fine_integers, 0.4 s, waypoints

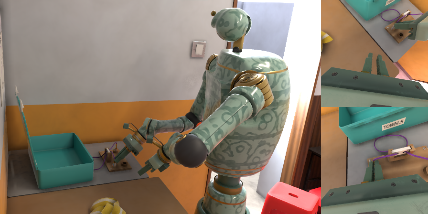R 495 -80 46, 68 24 -69, 34 -94 0, 4. L 385 78 80, 58 -34 -74, -49 -87 1, 14. Base. Camera 440 1208 695, -9 -95 -29, -99 6 9
49539,-8027,4586,-27345,-4724,-11605,397,38473,7784,7981,26726,-7041,10330,1397,0,0,0

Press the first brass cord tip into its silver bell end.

49244,-8134,4870,-27356,-4722,-11588,1397,38418,7720,7970,26579,-7010,10290,1397,11,-7,0
